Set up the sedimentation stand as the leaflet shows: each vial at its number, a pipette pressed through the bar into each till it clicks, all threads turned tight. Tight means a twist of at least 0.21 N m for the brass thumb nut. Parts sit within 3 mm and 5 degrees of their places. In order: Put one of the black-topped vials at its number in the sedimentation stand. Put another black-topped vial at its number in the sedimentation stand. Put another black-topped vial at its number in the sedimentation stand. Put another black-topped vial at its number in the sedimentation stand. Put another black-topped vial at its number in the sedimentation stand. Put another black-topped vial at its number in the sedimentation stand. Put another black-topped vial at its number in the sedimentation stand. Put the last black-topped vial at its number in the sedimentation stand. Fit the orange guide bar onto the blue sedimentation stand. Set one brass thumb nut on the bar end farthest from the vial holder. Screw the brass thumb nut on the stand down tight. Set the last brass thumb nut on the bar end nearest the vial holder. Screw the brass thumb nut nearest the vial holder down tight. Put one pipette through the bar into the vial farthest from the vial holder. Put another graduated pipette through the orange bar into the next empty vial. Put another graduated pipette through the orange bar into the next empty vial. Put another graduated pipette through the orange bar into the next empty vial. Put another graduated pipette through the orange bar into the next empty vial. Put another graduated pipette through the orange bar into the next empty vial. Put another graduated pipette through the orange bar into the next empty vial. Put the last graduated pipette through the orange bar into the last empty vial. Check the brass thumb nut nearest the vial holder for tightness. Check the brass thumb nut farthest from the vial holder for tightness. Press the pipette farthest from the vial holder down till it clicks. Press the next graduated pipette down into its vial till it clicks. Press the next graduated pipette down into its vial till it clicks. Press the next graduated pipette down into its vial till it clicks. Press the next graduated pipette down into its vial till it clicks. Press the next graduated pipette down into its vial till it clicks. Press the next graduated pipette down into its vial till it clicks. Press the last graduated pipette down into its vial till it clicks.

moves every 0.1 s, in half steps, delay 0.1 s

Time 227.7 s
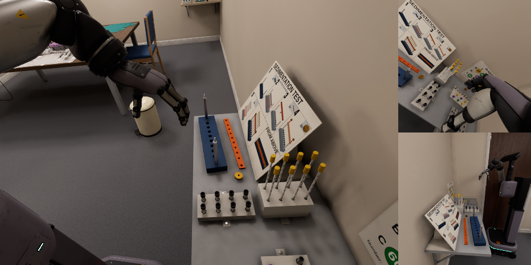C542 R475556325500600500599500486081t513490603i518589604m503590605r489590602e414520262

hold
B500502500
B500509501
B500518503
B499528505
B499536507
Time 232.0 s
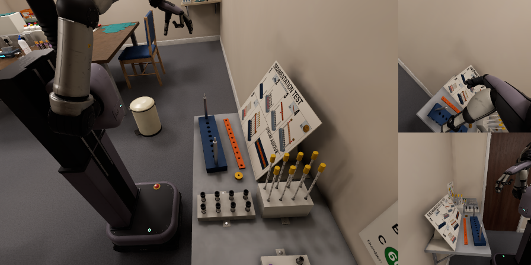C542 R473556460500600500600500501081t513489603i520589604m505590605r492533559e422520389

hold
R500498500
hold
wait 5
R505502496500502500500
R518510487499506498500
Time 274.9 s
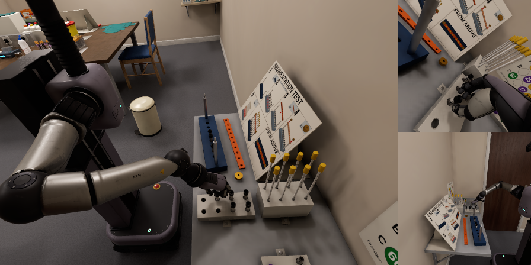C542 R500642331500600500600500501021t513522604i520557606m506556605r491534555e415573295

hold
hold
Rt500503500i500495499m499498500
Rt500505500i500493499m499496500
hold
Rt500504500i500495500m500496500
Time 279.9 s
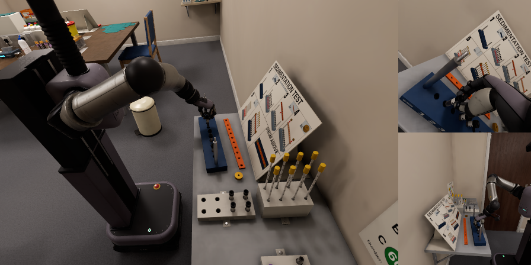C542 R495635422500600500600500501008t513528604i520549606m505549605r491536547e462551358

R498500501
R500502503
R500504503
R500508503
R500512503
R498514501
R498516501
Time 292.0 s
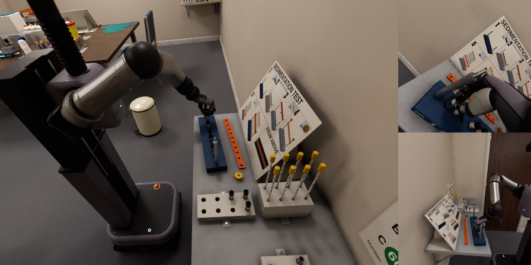C542 R495637430500600500600500501007t512529604i520548606m505549605r492536547e459547371

R497516500
R497516500
R497516500
R497514500
R496514498
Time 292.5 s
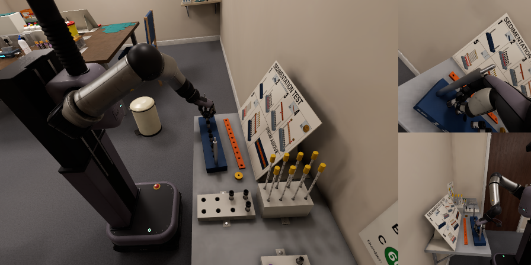C542 R495640430500600500600500501007t512529604i520548606m505549605r492536547e460548372

R496514498
R497514500
hold
hold
hold
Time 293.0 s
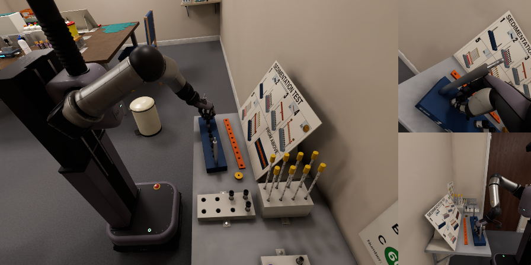C542 R495642430500600500600500501007t512529604i520548606m505549605r492536547e460550372

Rt502510497i499493497m500497499
Rt501503499i500498499m500499499
Rt500499500i500501500m500501500
Rt500498500i499502500m500502500
Rt500497500i500503500m500503500
Rt500496500i500504500m500504500
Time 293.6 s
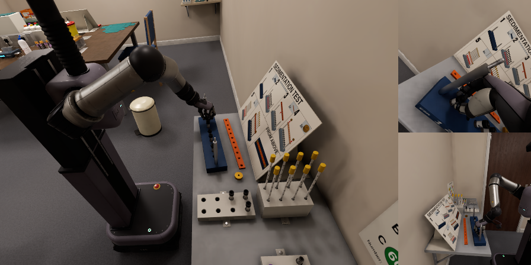C542 R495642430500600500600500501010t511527604i520549606m505551605r491536547e460550372

Rt501495500i500508500m500506500r500499504
Rt501497500i499506499m500503500r500498505
Ri500503499m501502500r500498506
Rr500499505
R499496498
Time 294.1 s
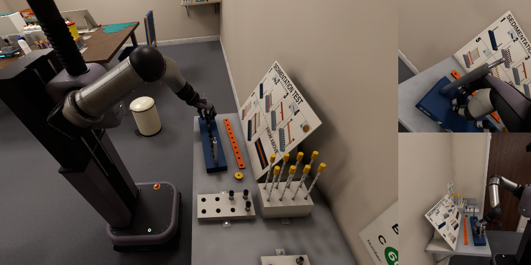C542 R495642430500600500600500501021t512522604i520556605m505556605r492534552e460550372

R500480497r500500502
R504464489
R514450461497500500500e488470455
R526446430494500500500e485466431
R539446398492500499500
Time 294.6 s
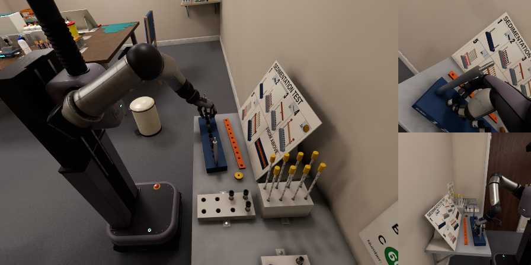C542 R496637427500600499600500501021t512522604i520556605m506556605r492534555e459546367

R546448379489500499500
R548450369484500500500
R550452368484500500500e467472410
R554452366482500500500e468478414
R554454366482500500500e468486420
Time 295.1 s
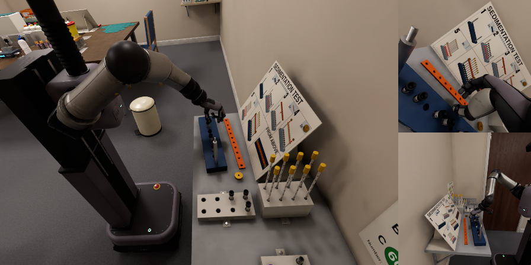C542 R505628404500600491600500501021t512522604i520556605m506556605r492534555e454540350

R557460364482500500500e469490427
R554468364482500500500e471498433
R550478359482500500500e471502433
R540488357483500499500e472508431
R529502353484500500500
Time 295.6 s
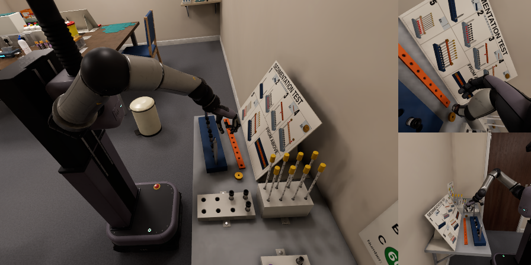C542 R515622380500598481600500501021t512522604i520556605m506556605r492534555e449539339

R515514352487500500500
R498530354490502501500
R485542357e461528420
R470558365494500500500e459538419
R464568375497500500500
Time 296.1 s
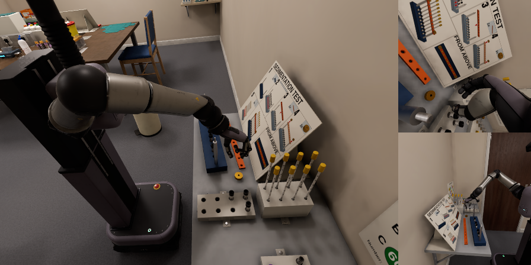C542 R518625352500596474600500501021t512522604i520556605m506556605r492534555e443541325

R463572399
R467570425
R476564454
R486554478
R493536492
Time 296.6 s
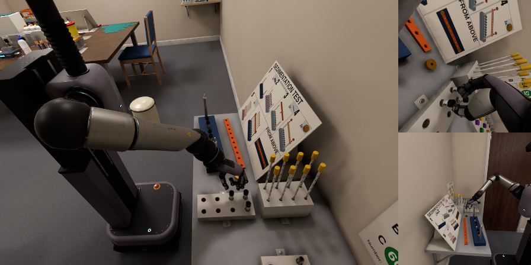C542 R512639332500596473600500501021t512522604i520556605m506556605r492534555e437551313

hold
hold
hold
hold
Rt500504500i500497500m500497500
Rt500505500i500496500m500496500
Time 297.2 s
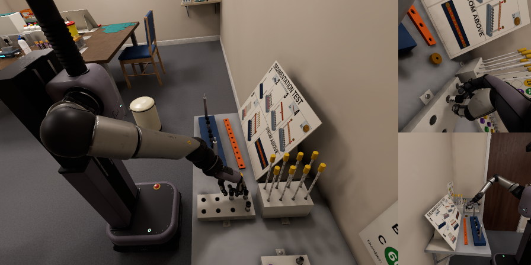C542 R511642332500596473600500501021t512522604i520556605m506556605r492534555e438552313

Rm500496500
Rt500504500i500496500m500496500
Rt500504500i500496500m500496500
Rt500504500i500496500m500496500
Rt500501500i499500500m500499500
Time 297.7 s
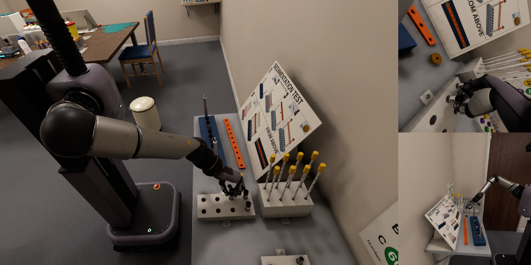C542 R511642332500596473600500501011t512527605i520551605m506551605r492534555e438552313

Rt501506498i499498499m500499499
Rt502511496i499496498m499497498r500500498
Rt502514495i499494498m499495497
R498496501t501512496r500500497
R498480501i499493498m500495498
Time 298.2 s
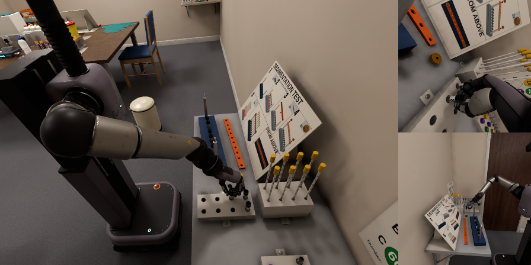C542 R511642332500596473600500501008t513530604i520552605m505550604r492534553e438552313

R498462501t501510497i498492498r500500498
R498444501r500500498
R501432504
R503424516r500500498
R509418535
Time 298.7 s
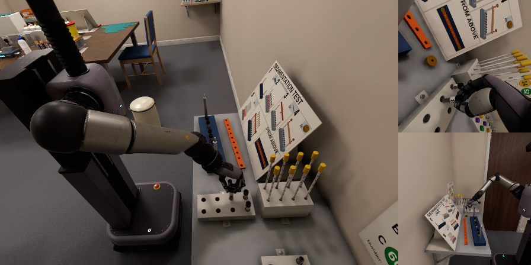C542 R511635332500596473600500501008t512529604i519551606m505549604r492534551e435547313

R518418567500498500500t501511496r500501498
R524422595500494500500e519458552
R529432620500484500500e530464559
R528442634500472500500r500501499e532472559
R521456641500470500500e536476564
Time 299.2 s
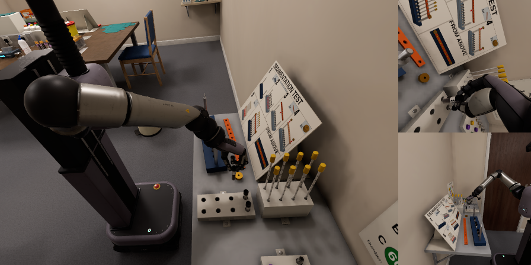C542 R515620346502596473600500505008t512530604i519551606m505549604r492535548e437539322

R506470645500474500500e538478568
R482488645e534478571
R459508636e530480572
R433538606e523488554
R415564570e519498534
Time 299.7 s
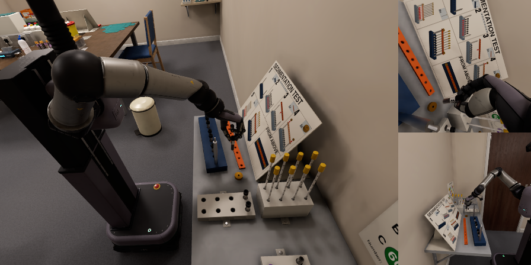C542 R514617372505596473598500518008t512530604i519551606m505549604r492536548e443535335

R414582532e519514513
R426586509
R451576498t500507498i500494498m500498500r500501499
R470562496
R486540499
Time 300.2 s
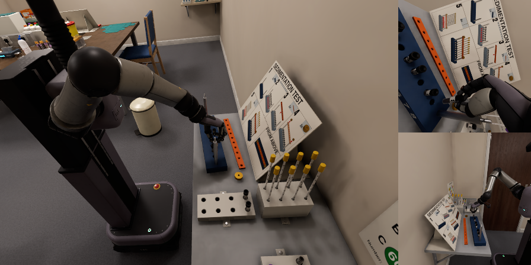C542 R502630377505596473598500518008t512530604i520551606m505549605r492536548e447537337

Ri499495498
hold
R498502501
hold
hold
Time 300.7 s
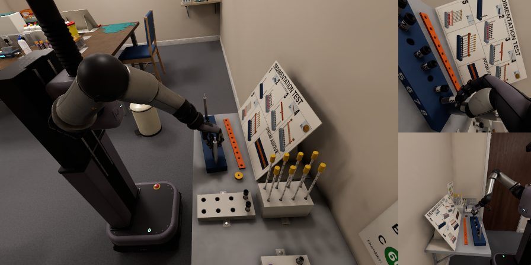C542 R500635377505596473598500518008t511529604i520551605m505550605r492536547e449540337

R501500502
R504502502
R508504503
R510506505
R508508503
R505512503
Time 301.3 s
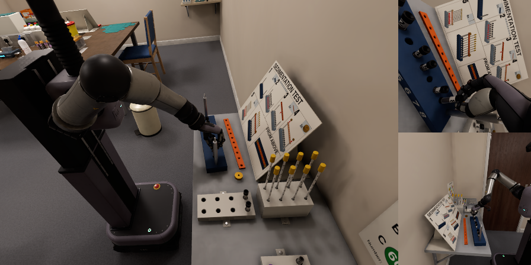C542 R501636377505596473598500518008t511529604i520551605m505550605r492536547e450541337

R501514502t502507498m500497498
R496514501
R493512501
R490512501
R490512501
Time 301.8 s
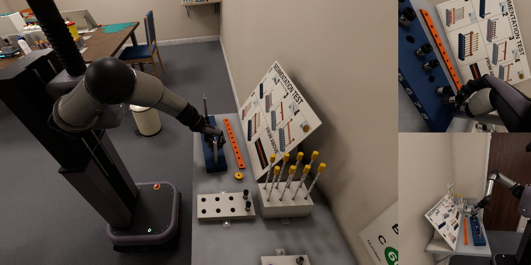C542 R501639377505596473598500518008t512529604i520551605m505550605r492536547e451542338

R491514502
R494514502
R497514503
R498514501
R498512501
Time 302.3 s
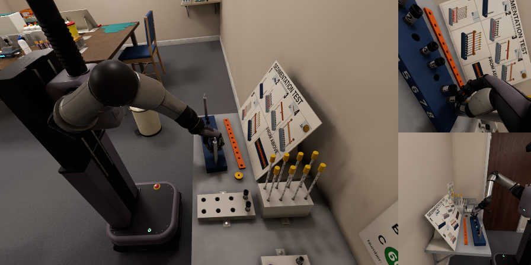C542 R500641377505596473598500518008t512529604i520551605m505549604r492536547e452544338

R498508501
R498504501
Rt502508497i498494498
R498498501t502510497i498493498m500496499
hold
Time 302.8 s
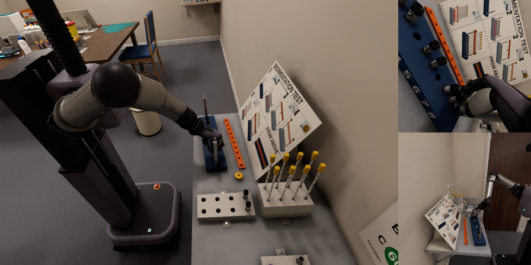C542 R500642377505596473598500518008t512529604i520551605m505549604r492536547e453545338

R498498501m500497499
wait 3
Rt501505499i500496499m500498500
Rt500499500i500499500m500499500
Rt500499500i500502500m500502500
Rt500498500i499503500m500503500
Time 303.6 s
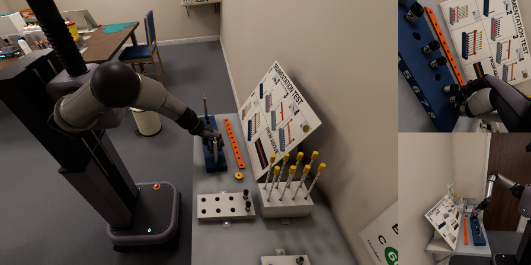C542 R500642377505596473598500518010t511528604i520551605m505549605r492536547e453545338

Rt500497500i500504500m500504500
Rt500497500i500504500m500504500
Rt501497500i500502500m500503500r500499502
Rt501498500i500501500m500503500r500499504
Rr500499504
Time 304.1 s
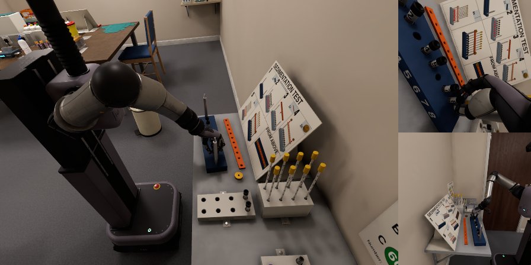C542 R500642377505596473598500518018t512524604i520556605m505554605r492536548e453545338

Rr500499505
R498488501r500499504
R498470501r500499504
R500440500
R499408498
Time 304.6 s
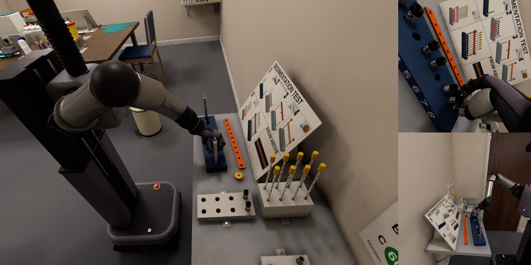C542 R500641377505596473598500518020t512523604i520556605m505556605r492534554e452544338

R500382494
R500362487
R502358472e408442461
R508360451506502500500e405460442
R520386425511508501500e415490423
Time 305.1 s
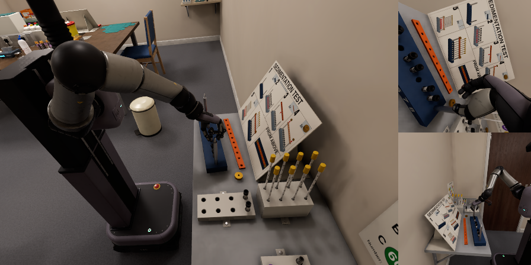C542 R500620375505596473598500518020t512523604i520556605m505556605r492534555e440532334

R533422395523514502500e430522407
R549468376530518504500e453550403
R557508367535522504500e473568407
R561540368534520503500e490576421
R560564374528518502500e505578438
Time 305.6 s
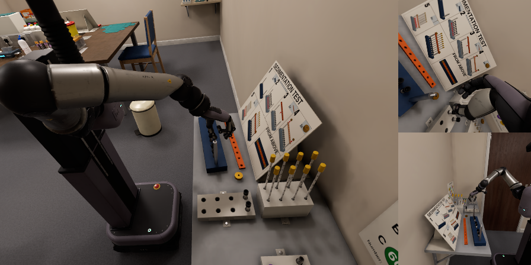C542 R508607355502599489600499508020t512523604i520556605m505556605r492534555e427538315

R557580379520514501500
R551590385
R547598389
R542604395
R535604412
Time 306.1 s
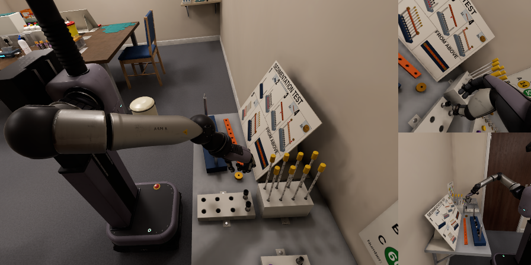C542 R519623333500600500600500501020t512523604i520556605m505556605r492534555e431551308

R525598431
R516584457e527546498
R509568477
R503548492
R500530497
